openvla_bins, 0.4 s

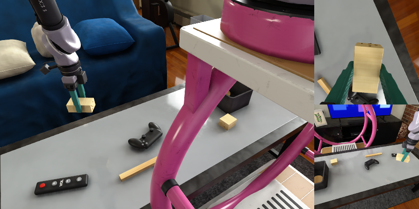R -281 0 783, 2 79 62, 4 -62 78, 46. Camera 662, -1 -78 -62

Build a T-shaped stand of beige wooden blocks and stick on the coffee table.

113 125 132 128 121 123 116
